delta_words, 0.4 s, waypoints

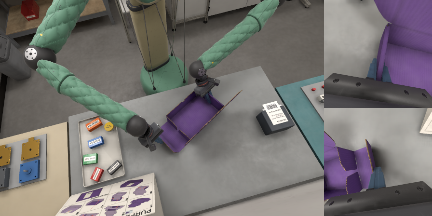R -77 890 219, 41 91 -9, -72 26 -65, 0. L 196 923 454, 38 83 -41, -74 0 -68, 9. Base. Camera 1802, -7 91 41, 100 8 0

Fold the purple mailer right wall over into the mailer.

R right 1 down 1 away 1 tipaway 0 L right 1 down 6 near 1 tipnear 1 tipright 1 close 4 B500500500
